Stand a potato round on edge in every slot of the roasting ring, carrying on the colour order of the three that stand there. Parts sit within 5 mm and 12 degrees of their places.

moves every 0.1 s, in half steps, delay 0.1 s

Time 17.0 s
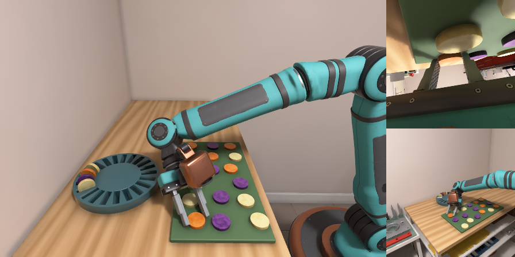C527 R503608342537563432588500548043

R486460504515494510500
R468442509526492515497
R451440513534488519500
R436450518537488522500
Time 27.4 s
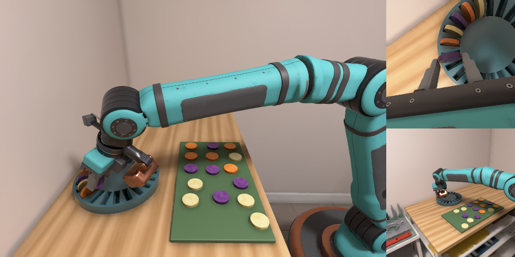C527 R439593359454587517534500594043

hold
hold
hold
R501524502503500510500
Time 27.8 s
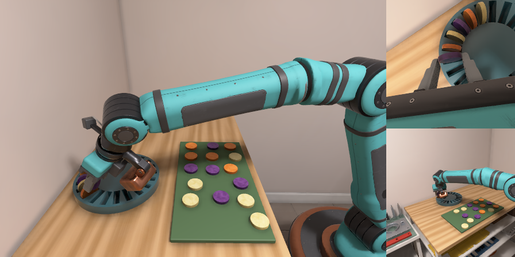C527 R437594359451585518534500594043

R500548500505500518500
R500556500
R502544499503498510500
R503524501
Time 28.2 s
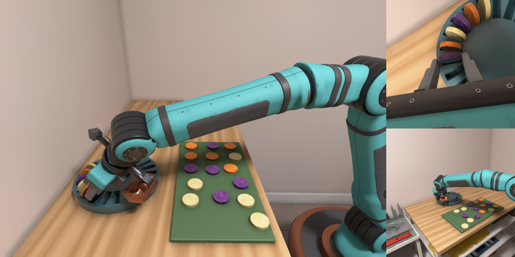C527 R437602359444581520534500594043

R503512501500500500515
hold
R501500502
hold
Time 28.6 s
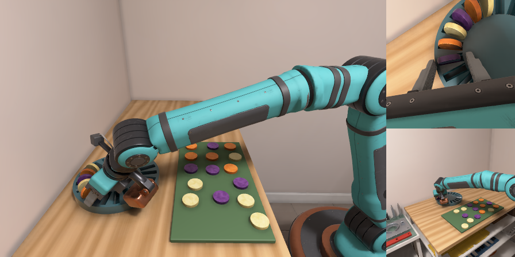C527 R437604359444580520534500594058

R504492500
R517468497497500495500
R536442495495502487500
R570438490491504475500
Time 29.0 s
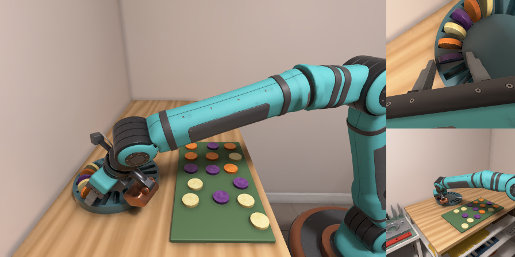C527 R438602359445581520534500594058

R598452486488506466500
R617470480484508459500
R624478480483508457500
R625486479480508456500
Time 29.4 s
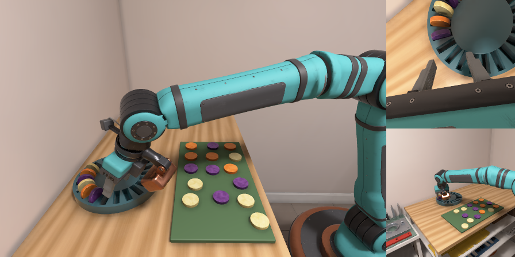C527 R454594357463592515538500593058

R628490481481508456500
R628494481480508454500
R628496481480508454500
R627500480479506455500
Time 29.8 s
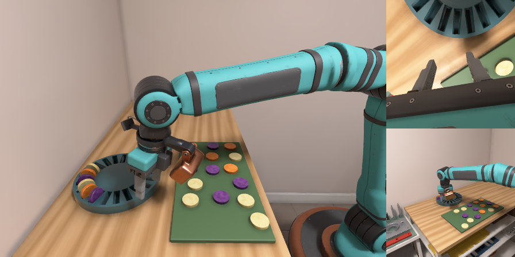C527 R476593353488599505542500591058

R627502481478506455500
R627502482479508457500
R627504482478508457500
R626506481478508457500
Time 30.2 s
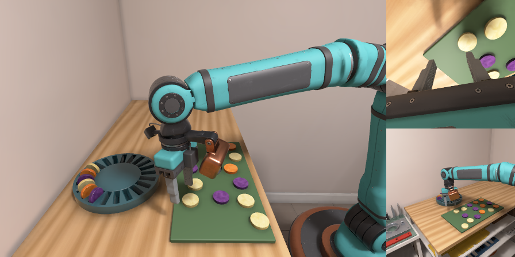C527 R497593349513599493546500589058

R626506482476508456500
R625510481476508456500
R625512482476508456500
R625518481476508458500
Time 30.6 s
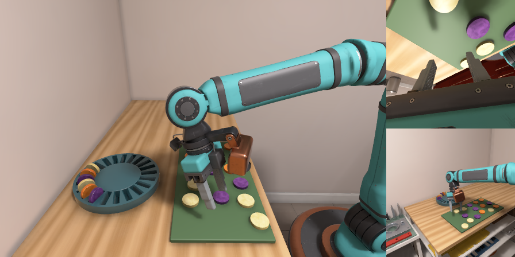C527 R518595346536591479550501587058

R620522482476508458500
R606530484478506462500
R586536488480506467500
R555528493487504477500
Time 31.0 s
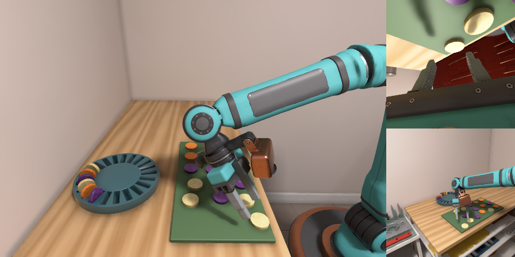C527 R538599343554577466553500585058

hold
hold
R503500501
hold
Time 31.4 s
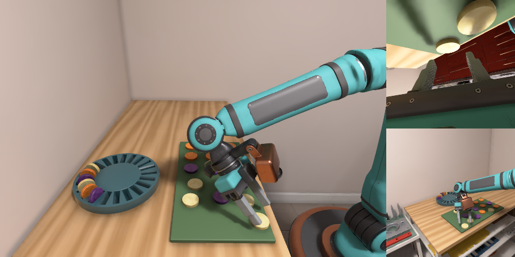C527 R542602342559571461555500584058

R503502501499500498500
R502516499494500490500
R502532499489500483500
R500534500489500483500
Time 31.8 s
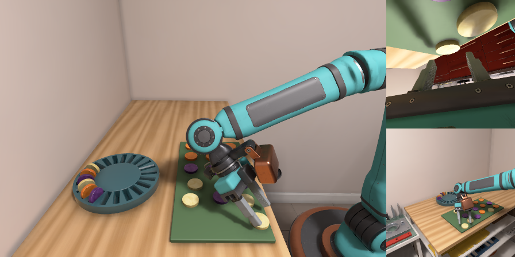C527 R543603342561568460555500584058

R501524502
hold
hold
hold
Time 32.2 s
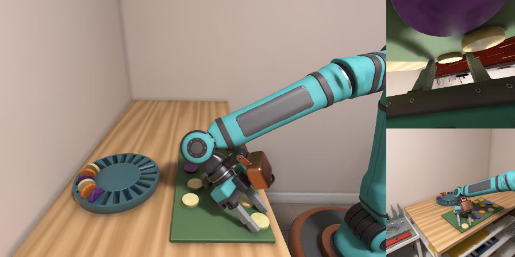C527 R543608342565563458555500584058

R503498501500500500482
hold
hold
hold
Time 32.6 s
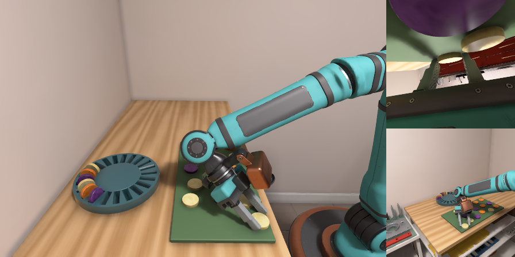C527 R543608342565563457555500584044

R492484501505498507500
R474458503510494515500
R450440508514490527496
R424438513519486534500
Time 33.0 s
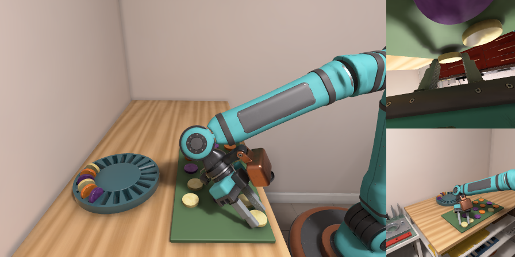C527 R540604343563567461553500585043

R407450514520484537500
R398462517522482539500
R394468517520482542500
R390474518520484542500
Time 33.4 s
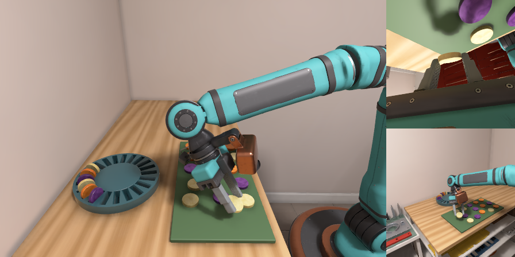C527 R524596345549583475545500590043

R391476519517484543500
R391480518517484543500
R391482518517482545500
R389484519517482545500
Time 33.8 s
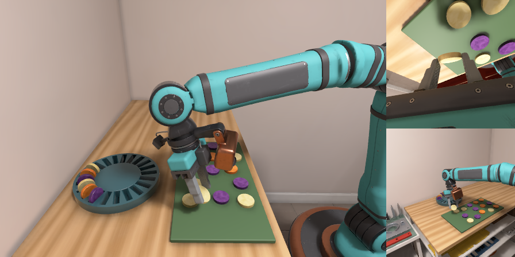C527 R505592348529595489536500593043

R389486518515484546500
R387490520512484546500
R387490519512484546500
R388492521512482546500
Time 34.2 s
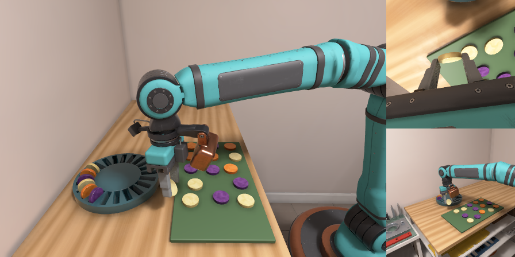C527 R485590351504600499526500597043

R386494521510482547500
R385498520510484547500
R386502521507484548500
R388504520507484548500
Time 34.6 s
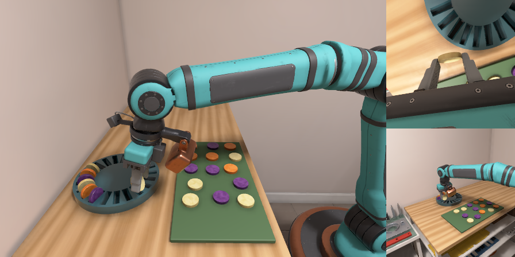C527 R466590354477597504516500599043

R393512518504484546500
R403524517504484544500
R429528513501488534500
R461518508500492520500
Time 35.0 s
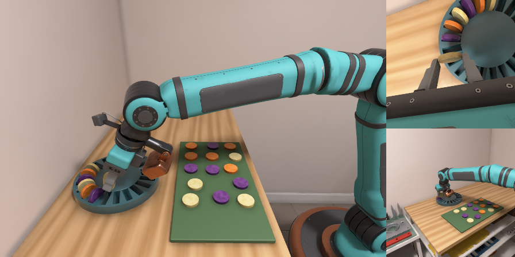C527 R447592357452588503507500600043

hold
hold
R502500502
hold
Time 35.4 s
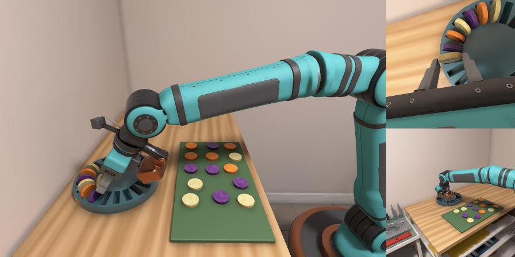C527 R444594358447585502504500600043

hold
R500524502500500510500
R500546502502500520500
R500556502502500520500
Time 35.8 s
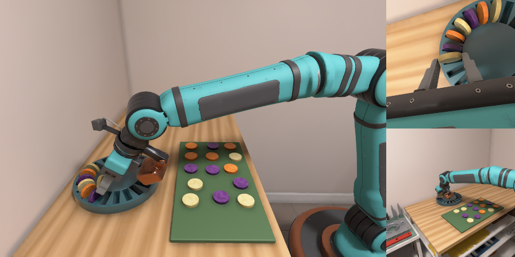C527 R444596358445584502504500600043

R502542502
R502526502
R502514502500500500515
hold
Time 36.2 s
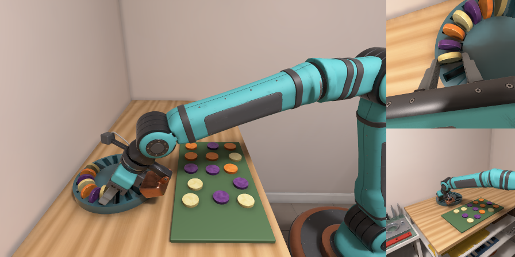C527 R444604358439579503504500600043

hold
hold
R502494502500502498500
R505472505499508496500
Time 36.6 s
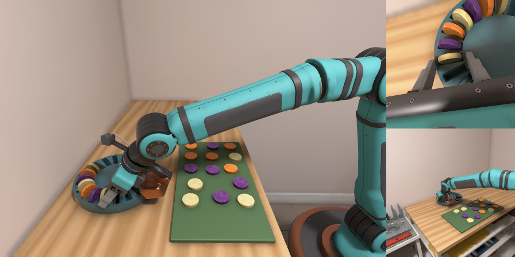C527 R444604358439579503504500600058

R510452510499514494500
R517446519497524488500
R523458527498534484500
R528474532496540480500
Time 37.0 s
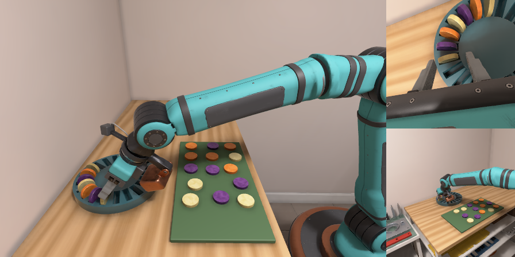C527 R446598360444582508514500599058

R530482534495542480500
R531484535494542479500
R530486537493542479500
R531488538491542480500
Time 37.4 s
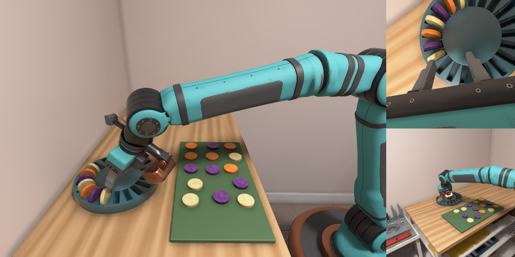C527 R450595366457589517538500593058

R532490537490542483500
R532492536489542484500
R531494537487542483500
R530494538486542483500
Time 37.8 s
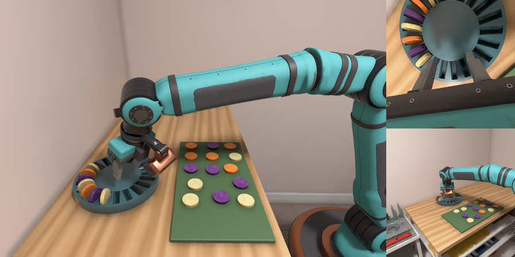C527 R456593372472594520560501580058

R530494537485542484500
R531494537484542485500
R532494537483542486500
R531496538482542487500
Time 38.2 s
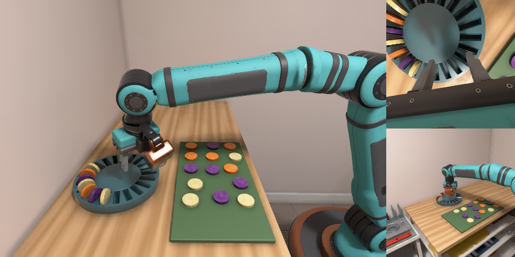C527 R460593378486598517578501563058

R529496539483542489500
R530496536483542490500
R531496536480542490500
R531496538480540491500
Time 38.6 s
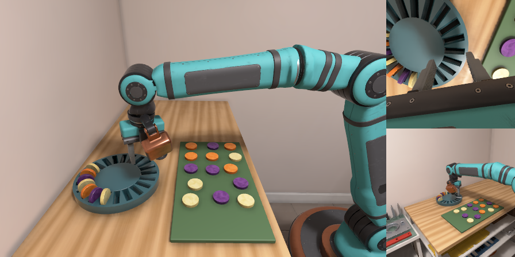C527 R465593385496600509591500541058

R531496537479542494500
R530498537480542496500
R529498537480542497500
R531500537478542497500
